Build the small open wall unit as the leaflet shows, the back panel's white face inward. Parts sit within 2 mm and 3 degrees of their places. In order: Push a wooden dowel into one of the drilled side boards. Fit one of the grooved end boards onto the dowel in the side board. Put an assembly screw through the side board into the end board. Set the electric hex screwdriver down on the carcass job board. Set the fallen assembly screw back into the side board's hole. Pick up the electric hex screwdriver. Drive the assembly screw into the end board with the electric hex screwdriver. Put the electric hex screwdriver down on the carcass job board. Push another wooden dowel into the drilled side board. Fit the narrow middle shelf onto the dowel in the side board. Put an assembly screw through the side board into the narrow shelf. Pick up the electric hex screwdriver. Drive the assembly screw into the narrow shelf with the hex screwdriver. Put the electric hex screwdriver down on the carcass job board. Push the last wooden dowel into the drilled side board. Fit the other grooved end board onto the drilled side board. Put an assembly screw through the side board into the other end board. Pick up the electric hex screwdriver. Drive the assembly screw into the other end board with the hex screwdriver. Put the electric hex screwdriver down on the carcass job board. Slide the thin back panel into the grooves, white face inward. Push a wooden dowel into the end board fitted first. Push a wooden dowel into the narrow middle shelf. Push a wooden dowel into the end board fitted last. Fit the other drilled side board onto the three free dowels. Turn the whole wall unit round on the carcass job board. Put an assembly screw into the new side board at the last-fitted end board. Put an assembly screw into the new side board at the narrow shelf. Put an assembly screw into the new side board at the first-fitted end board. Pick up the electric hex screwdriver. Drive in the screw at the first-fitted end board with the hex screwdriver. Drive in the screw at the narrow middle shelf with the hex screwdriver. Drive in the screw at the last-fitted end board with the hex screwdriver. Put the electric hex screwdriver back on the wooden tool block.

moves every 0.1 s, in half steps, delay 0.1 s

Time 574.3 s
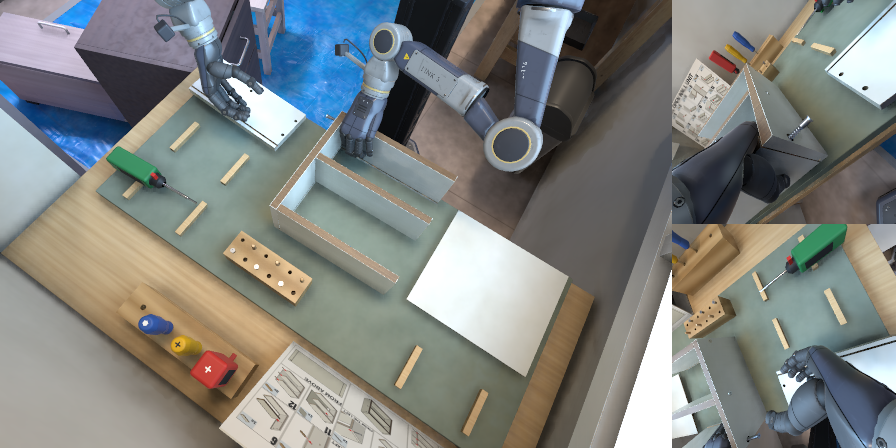C570 R462672379585542468449581471060t515510624i521584625m504585625r487585622l473587609e436625483 L523695371515598491557498582010t505469623i520444625m505444624r488445621l471445610e583644343

R436498471491482529500
R437502469490480528500
R437508469490480528500
R436512471490480528500e485482467
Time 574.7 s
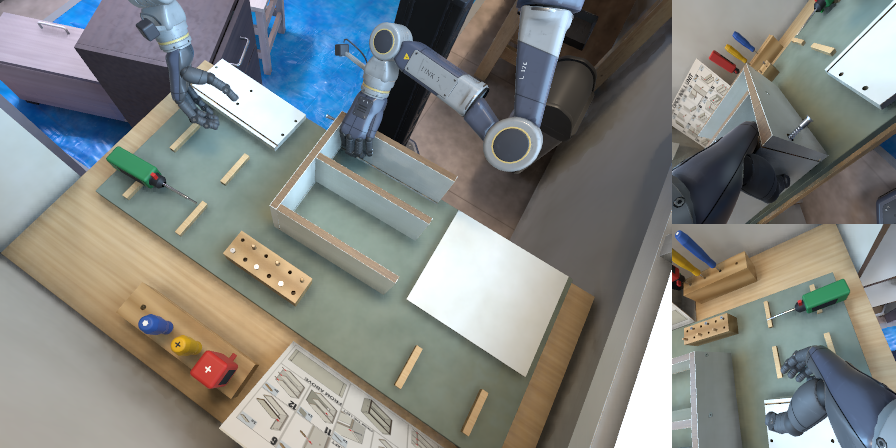C570 R447671372577560477438563454060t515509624i521584625m504584625r487585622l473587609e432622474 L523695371515598491557498582010t505469623i520444625m505444624r488445621l472445610e583644343

R438514472490480528500e487482468
R438518472491480529500
R436518471490480531500
R438518472489480530500
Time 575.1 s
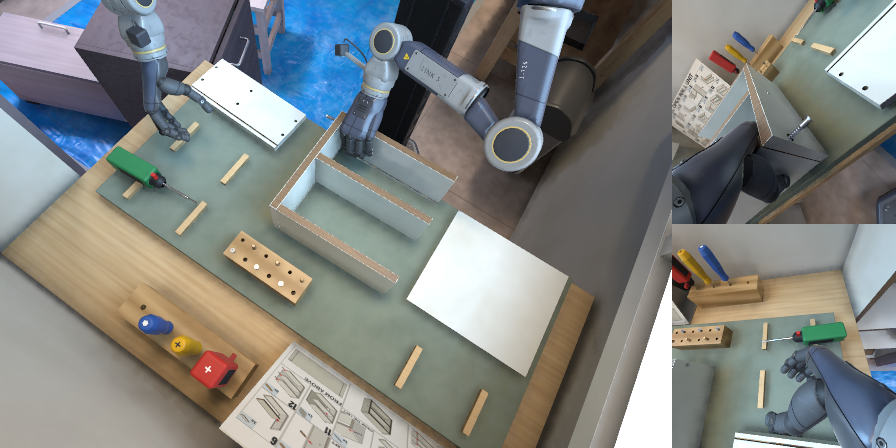C570 R433675366565574484434545439060t515509624i521584625m504584625r487585622l473587609e431620467 L523695371515598491557498582010t505469623i520444625m505444624r488445621l472445610e583644343

R438520472490482528500
R439520470490482528500e493494469
R438520472491480529500
R438518472491480529500
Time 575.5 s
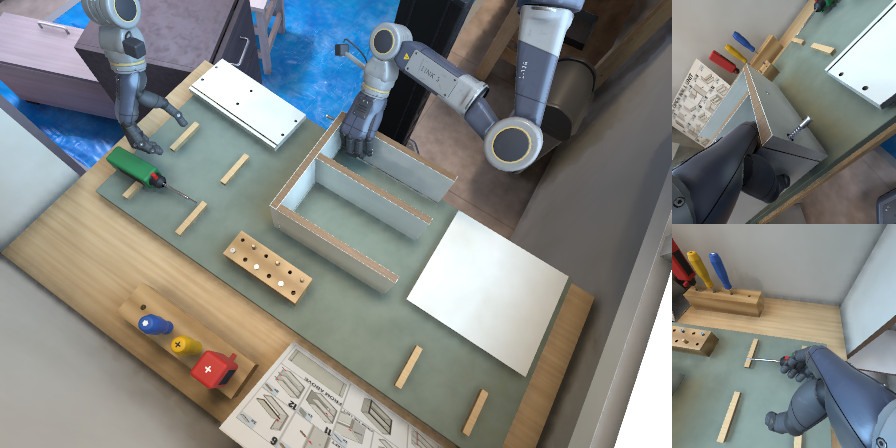C570 R420678359549586486437524426060t515509624i521584625m504584625r487585622l473587609e430621461 L523695371515598491557498582010t505469623i520444625m505444624r488445621l472445610e583644343

R438518472490480528500
R442520474490480528500
R445520476490482527500
R456516481494488520500
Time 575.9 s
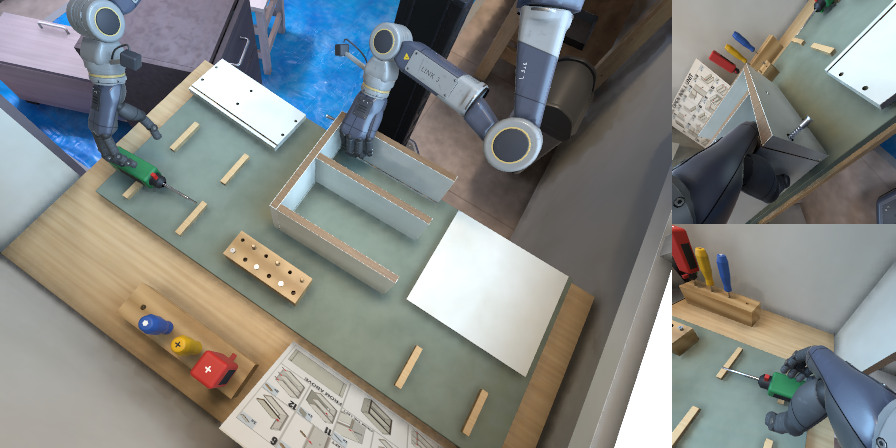C570 R408681354534593486445508417060t515509624i521584625m504584625r487585622l473587609e431624456 L523695371516598491557498582010t505469623i520444625m505444624r488445621l472445610e583644343

R470512489496492512500
R483508493 Lm500510496r500504498l499501499
R490506497499500502500
hold
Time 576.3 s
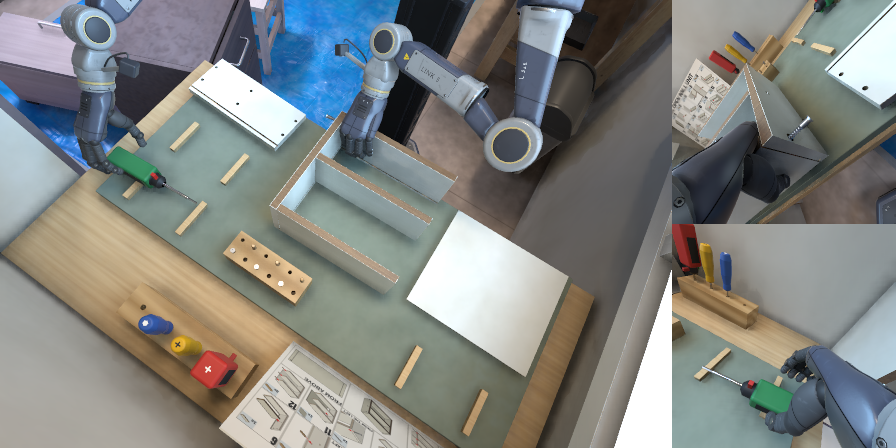C570 R402683351526595484451499413060t515509624i521584625m504584625r487585622l473587609e432625452 L523695371515598492557498582010t505469623i520444625m504444625r488444621l471445610e583644343

hold
hold
R495512497t500503500i500498500m500499500r500497500l500497500
R496520495t500507500i500496500m500498500
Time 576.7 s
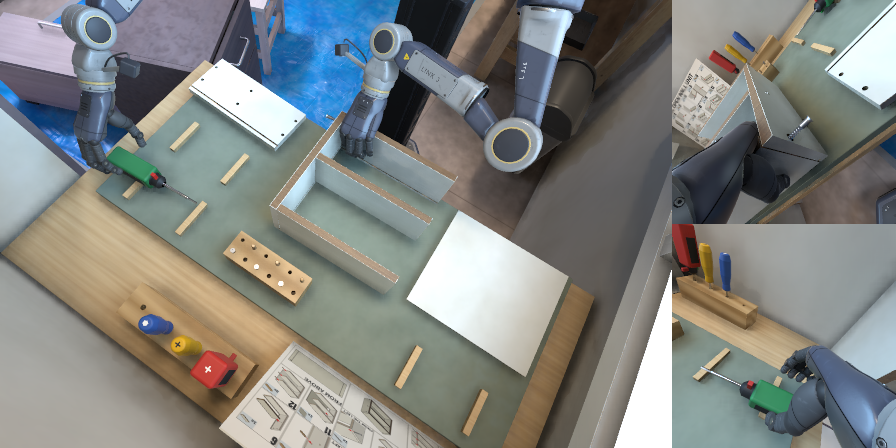C570 R402683352525595484450499413060t515509624i521584625m504584625r487585622l473587609e432626452 L523695371515598492557498582010t505469623i520444625m504444625r488444621l471445609e583644343

R497528494498498499500t500502500i500499500m500499500e501502494
R497536492t500506500i500496500m500497500e504506493
R497540492498498499500t500498500i500501500m500499500e508510493
R500540491i500501500
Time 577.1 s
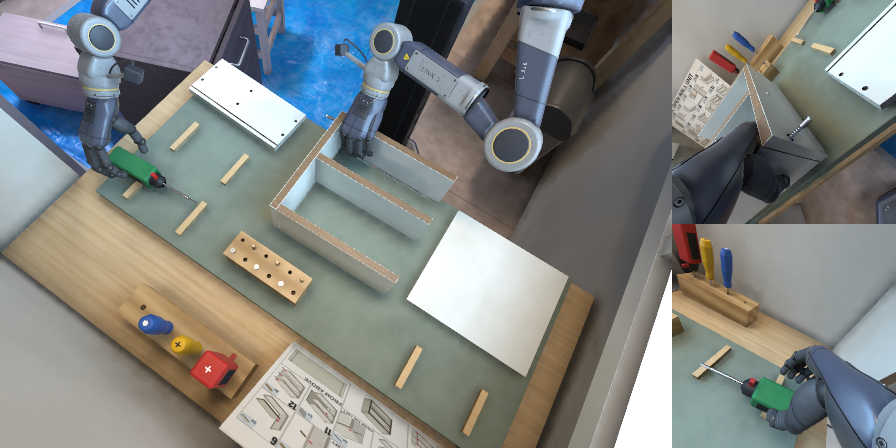C570 R403689351526595483451498413051t515515624i521580625m504582625r488582622l473584609e434629450 L523695371515598492557498582010t505469623i520444625m504444625r488444621l471445609e583644343

R500540491498500499500
R502538492
R499530493
R497522494 Lt513454474m501511495r500503499l501501500
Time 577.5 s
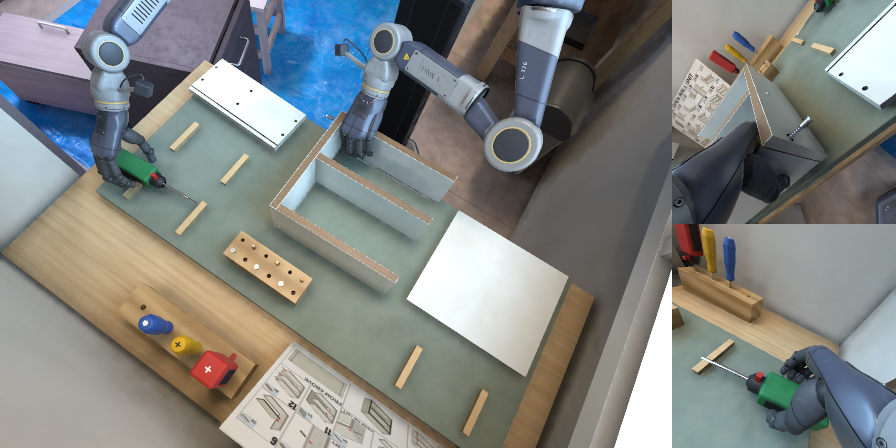C570 R404695349526595482452497413055t515512624i521582625m504582625r488582622l472584609e436632449 L523695371515598492557498582010t505469623i520444625m504444625r488444621l471445609e583644343

R496514495
hold
Lm500510496r501504499
hold
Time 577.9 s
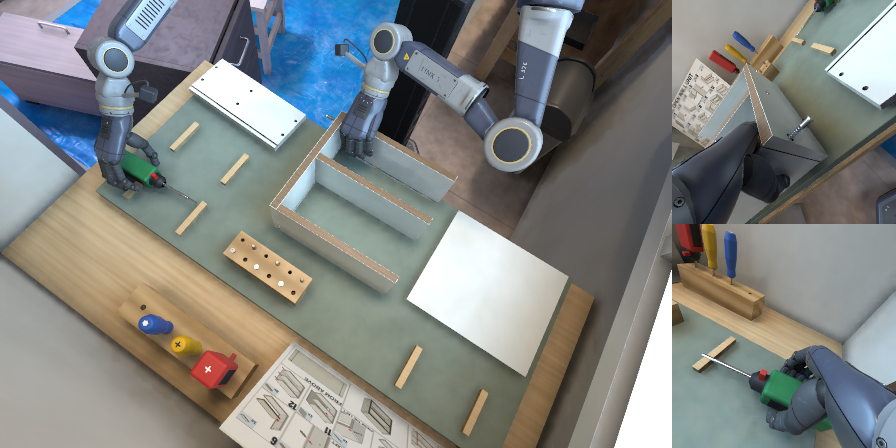C570 R405697349526595482452497413055t515512624i521582625m504582625r488582622l472584609e437633448 L523695371515598492557498582010t505469623i520444625m506444625r488444621l472445610e583644343

Rt500504500i500496500m500496500r500496500l500497500
Rt500505500i500495500m500495500r500495500l500496500
Rt500505500i500495500m500495500r500495500l500496500
Rt500504500i500495500m500495500r500494500l500496500
Rt500504500i500495500m500495500r500494500l500496500
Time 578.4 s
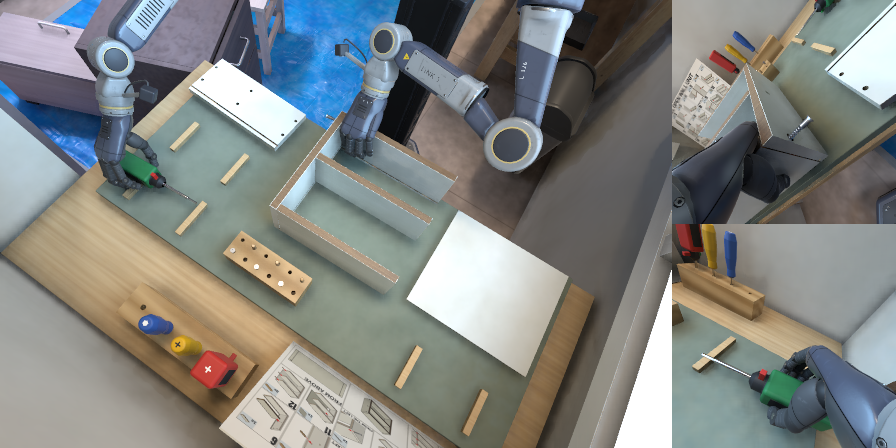C570 R405697349526595482452497413044t515517625i521576625m504576625r488576622l472579609e437633448 L523695371516598491557498582010t505469623i520444625m506444625r488444621l472445610e583644344

Rt500504500i500495500m500495500r500494500l500496500
Rt500499500i500496500m500495500r500494500l500496500
Rt500501500i501500500m500499500r500499499l500495500
Rt501512498i500496499m500498499r500497499l500495500
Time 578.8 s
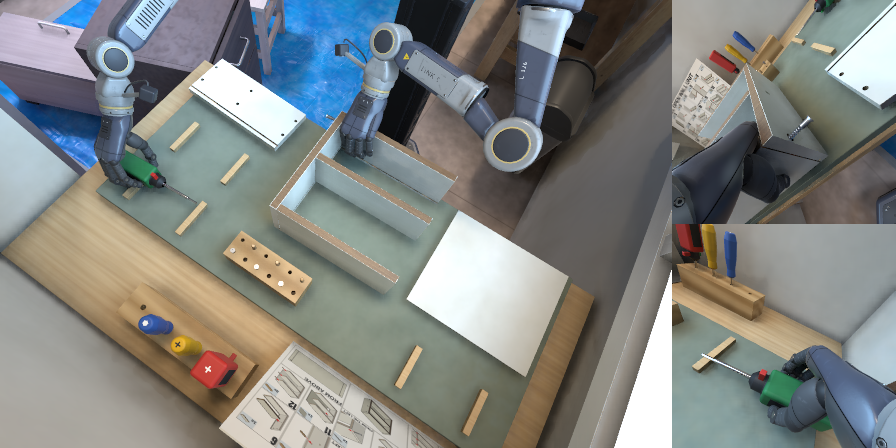C570 R405697349526595482452497413041t515517625i521572625m504572626r487571622l472573609e437633448 L523695371516598492557498582010t505469623i520444625m506444625r488444621l472445610e583644344

Rt502524495i500491498m500496498r500497499l500496500
Rt502531492i499486497m500493498
Rt501529492m500493498r500496499
Rt501529491i500484496m500491497l501498500
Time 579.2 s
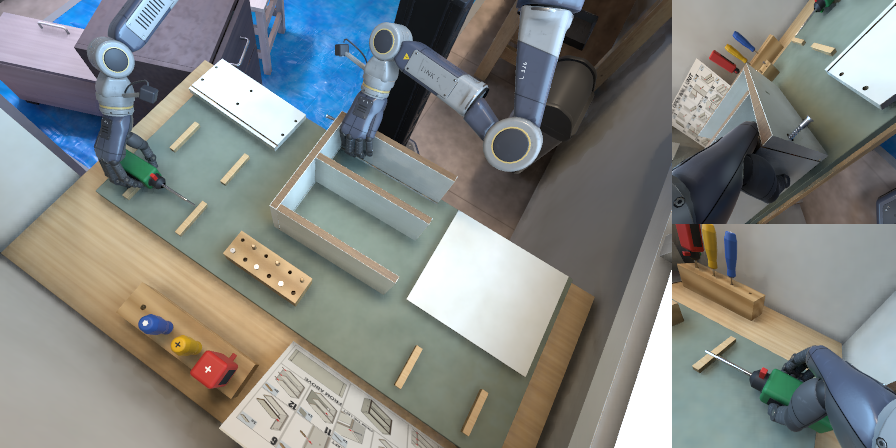C570 R405697349526595482452497413037t516521625i521572625m504572625r487571622l472570609e437633448 L523695371516598491557498582010t505469623i520444625m506444625r488444621l472445610e583644344

Ri500483496
Rm501491498r501496499
Rt500528492
hold
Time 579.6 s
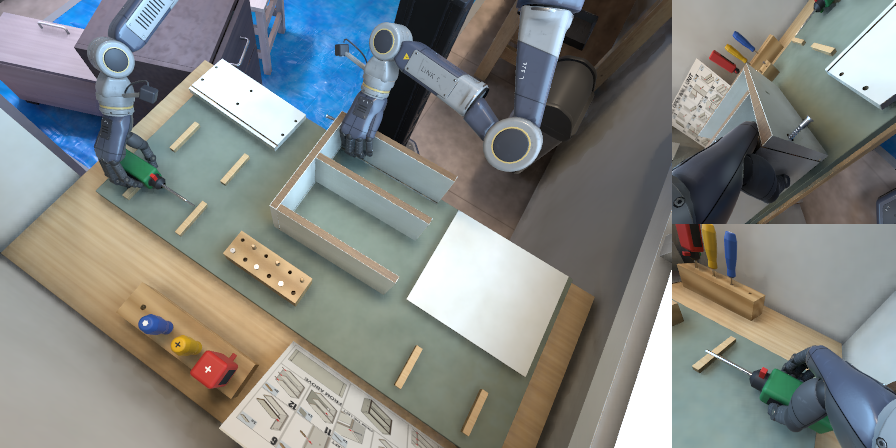C570 R405698349526595482452497413036t517520624i521572625m504571625r488571622l473570610e437633448 L523695371516598491557498582010t505469623i520444625m506444625r488444621l472445610e583644344

R492500498
R492492498
R496478498
R503466504
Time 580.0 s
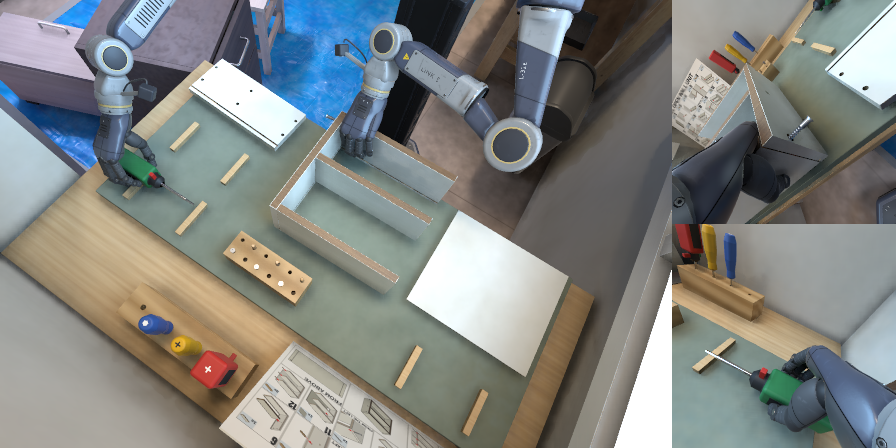C570 R405696349526595482452497413036t516520625i521572625m504571625r488571622l473570610e436632448 L523695371516598492557498582010t505469623i520444625m506444625r488444621l472445610e583644344

R518464516505500498500e479466536
R539472529510500494500t499529491e480464546
R561482543514500491500e484468552
R576490553516500491500e489470555
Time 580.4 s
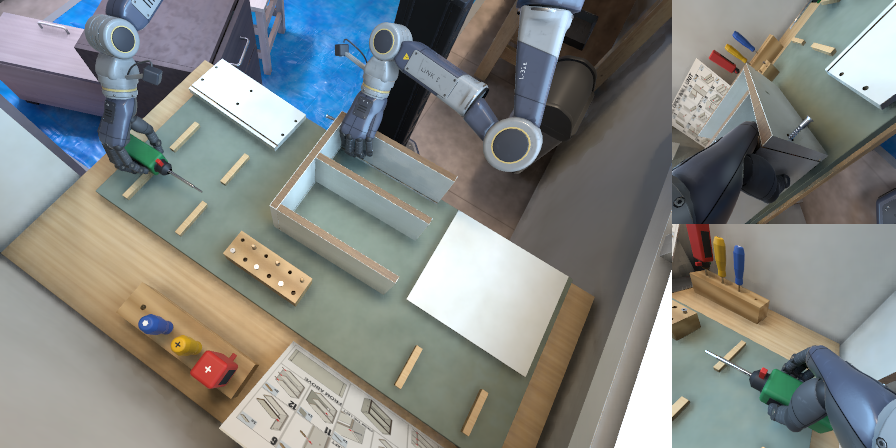C570 R415688356529595488451504413036t516520624i521572625m504571625r488571622l473570610e432627459 L523695371516598492557498582010t505469623i520444625m506444625r488444621l472445610e583644344

R582492559517500489500e493472553
R582492559517500489500e495474545
R582494559517500489500e496476538
R582494559517500489500e498478533
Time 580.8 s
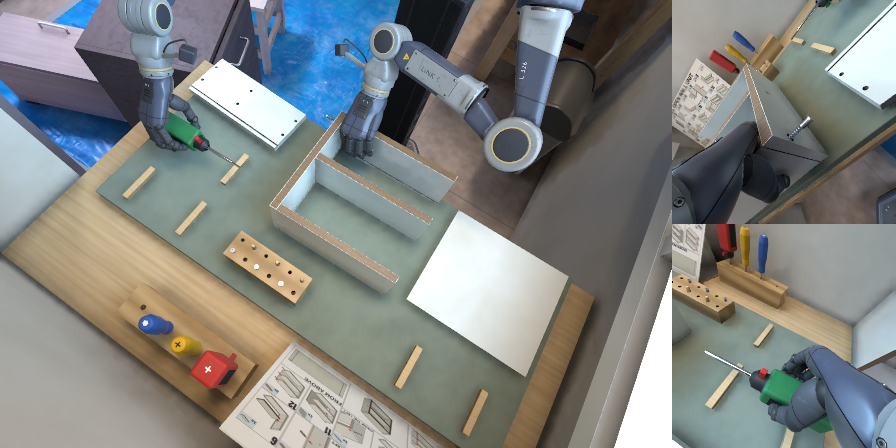C570 R434685370536593500451518415036t516520624i521572625m504571625r488571622l473570610e432622471 L523695371516598492557498582010t505469623i520444625m506444625r488444621l472445610e583644343

R582492559517500489500e499480527
R581494561517498489500e500482522
R582498563516498491500e501486523
R579500564514500491500e505490525
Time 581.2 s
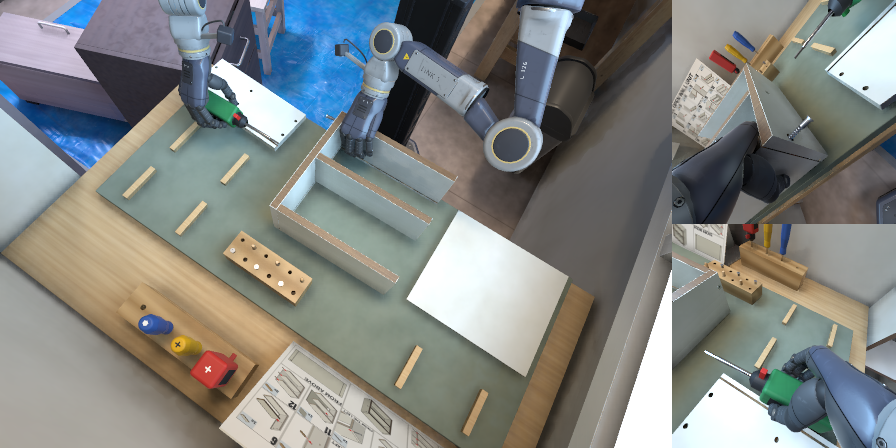C570 R454684385542590511453532418036t516520624i521572625m504571625r488571622l473570610e433619480 L523695371516598492557498582010t505469623i520444625m506444625r488444621l472445610e583644343

R575504564514500491500e508496524
R569508561511500492500e508498523
R555508549507498495500
R534504534506498497500
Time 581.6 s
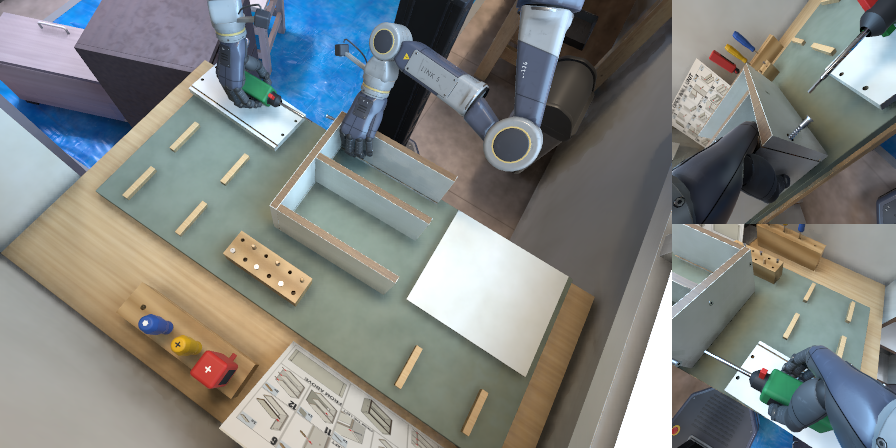C570 R470684399546587517454540420036t516520624i521572625m504571625r488571622l473570610e436619488 L523695371516598491557498582010t505469623i520444625m506444625r488444621l472445610e583644343

R516502517
hold
hold
hold
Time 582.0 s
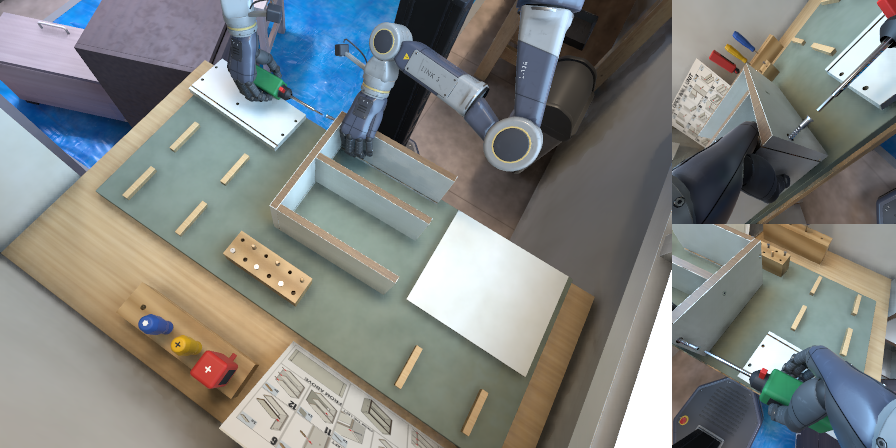C570 R472684401547586518455541421036t516520624i521572625m504571625r488571622l473570610e437619490 L523695371516598492557498582010t505469623i520444625m506444625r488444621l472445610e583644343

R496504500501500498500
hold
Rt498529491i500484496l500498499
hold
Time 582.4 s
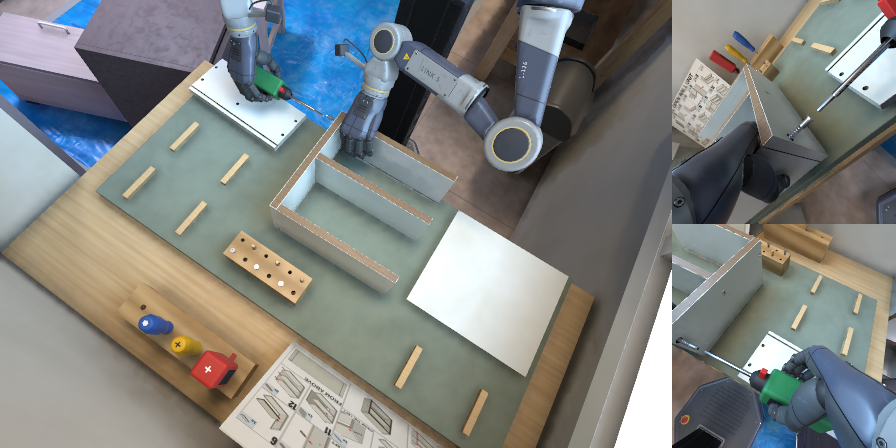C570 R472685402548586518455542421036t516520624i521572625m504571625r488571622l473570610e437619490 L523695371516598491557498582010t505469623i520444625m506444625r488444621l472445610e583644343

hold
R497502496
R500502496499498497500
R500502496
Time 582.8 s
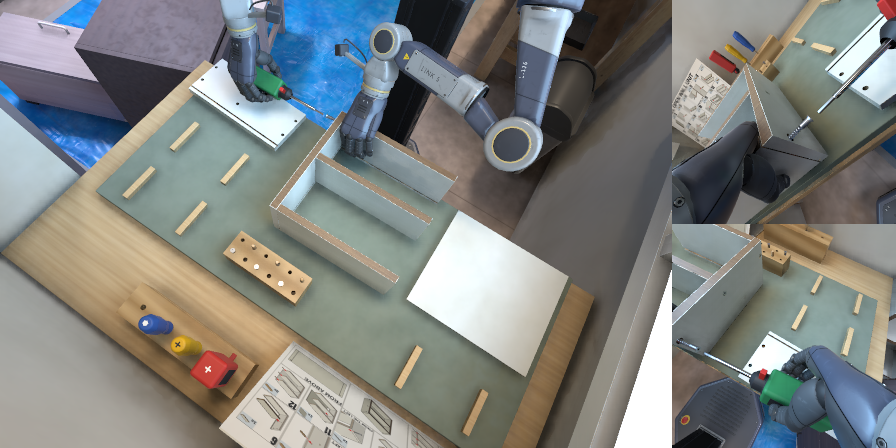C570 R473685401548586518456542421037t515520624i521571625m504571625r488571622l472570609e437619489 L523695371516598492557498582010t505469623i520444625m506444625r488444621l472445610e583644343

R499504497
hold
R498502499
hold
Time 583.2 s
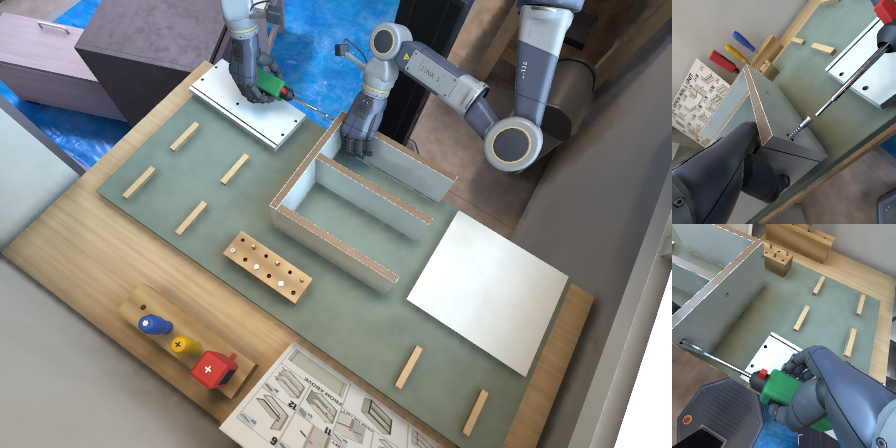C570 R474685401548586518456542420037t515520624i521571625m504571625r488571622l472570609e437620489 L523695371516598491557498582010t505469623i520444625m506444625r488444621l472445610e583644343

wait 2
R495502497
R496500495
R498500495
hold
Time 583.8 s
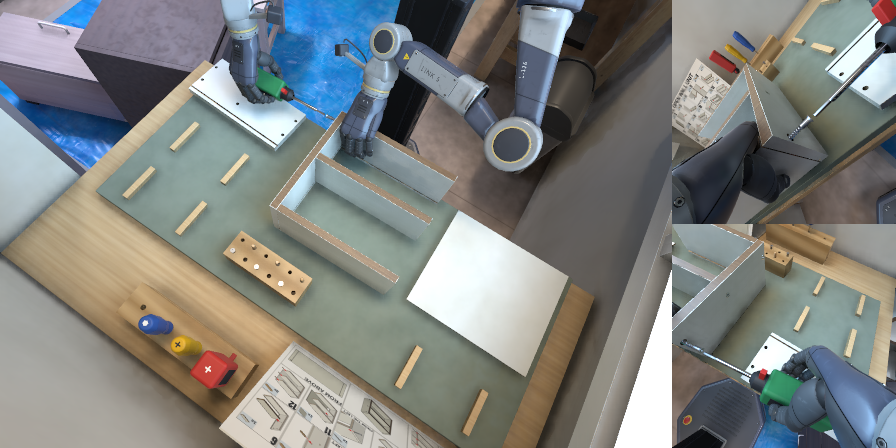C570 R474684400548586518456542420037t515520624i521571625m504571625r488571622l472570609e437620488 L523695371516598491557498582010t505469623i520444625m506444625r488444621l472445610e583644343

R496502498
hold
hold
Lt514454474m499511495r500505498l501501500
Rt500529491m500491497r500497500l500498500
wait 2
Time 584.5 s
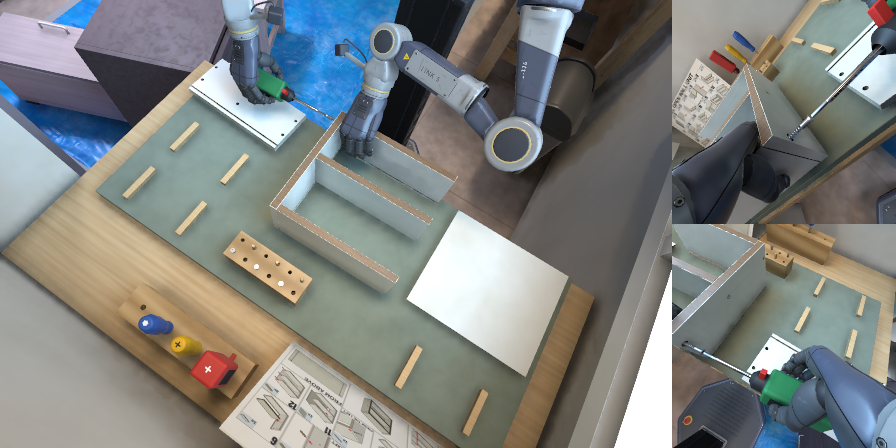C570 R474684400548586518456542420036t515520624i521571625m504571625r487571622l472570609e437620488 L523695371516598492557498582010t505469623i520444625m505444625r487445621l472445610e583644343

R496502498r500495499
hold
R497502496
R500502496
R500502496
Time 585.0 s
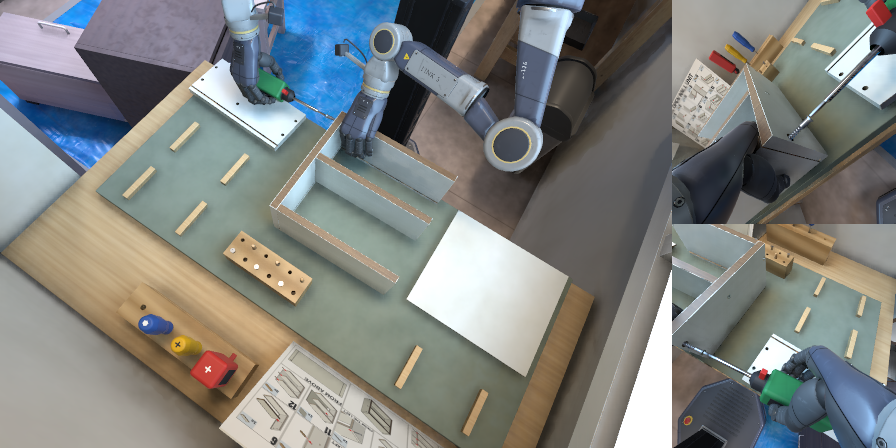C570 R474684400548586518456542420036t515520624i521571625m504571625r487571622l472570609e437620488 L523695371516598492557498582010t505469623i520444625m505444625r487445621l472445610e583644343

R502500496
hold
R502500496 Ll499501500
R504500497
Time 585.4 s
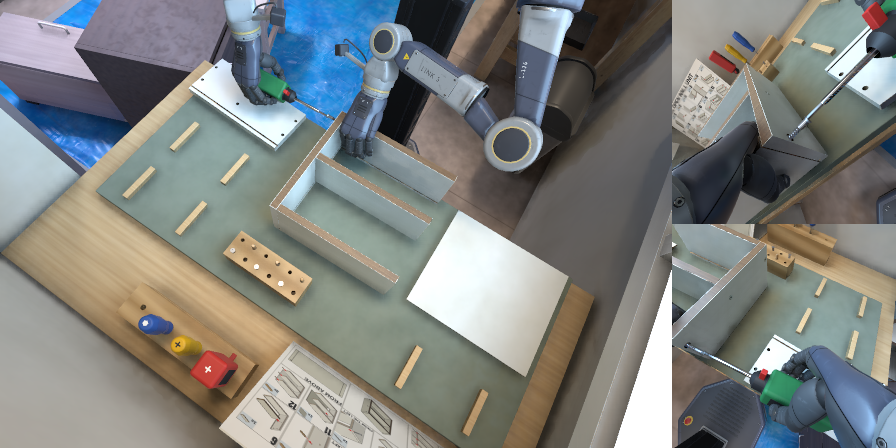C570 R475684399548586518456542421037t515520624i521571625m504571625r487571622l472570609e436620487 L523695371516598491557498582010t505469623i520444625m505444625r487445621l472445610e583644343

R505500496
R505500494
R508500493499498497500 Ll500499500
R508500493t503530491i499485496r501495499
